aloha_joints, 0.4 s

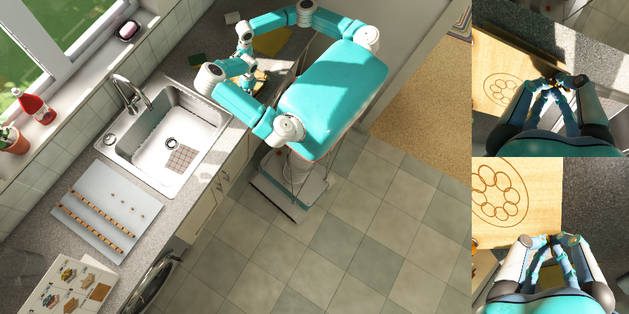R joints 77 21 -70 72 79 -88 110, 497 -41 84, -1 1 -100, 70 -72 -1, 8, tips 0 -10 123, 10 0 122, 0 11 123, -10 0 123. L joints 104 34 -110 111 -83 54 -105, 366 81 85, 0 -1 -100, -96 27 0, 10, tips 0 20 125, 5 0 122, 0 -3 121, -7 0 118. Torso joints 553. Base. Camera -202 727 1438, 26 -24 -93, -73 -68 -3
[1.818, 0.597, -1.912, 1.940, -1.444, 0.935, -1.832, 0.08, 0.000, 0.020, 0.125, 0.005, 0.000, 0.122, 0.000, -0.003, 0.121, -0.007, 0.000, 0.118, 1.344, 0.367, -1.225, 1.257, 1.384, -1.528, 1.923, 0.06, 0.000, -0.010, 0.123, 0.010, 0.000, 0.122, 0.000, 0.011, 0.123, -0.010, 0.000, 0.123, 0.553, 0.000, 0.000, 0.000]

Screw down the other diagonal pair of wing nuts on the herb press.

[1.824, 0.595, -1.914, 1.949, -1.456, 0.929, -1.779, 0.00, 0.000, 0.003, 0.115, -0.006, 0.000, 0.112, 0.000, 0.005, 0.112, -0.001, 0.000, 0.114, 1.346, 0.368, -1.225, 1.256, 1.383, -1.524, 1.876, 0.00, 0.000, -0.007, 0.121, 0.007, -0.001, 0.120, -0.001, 0.006, 0.120, -0.006, -0.001, 0.120, 0.553, 0.000, 0.000, 0.000]
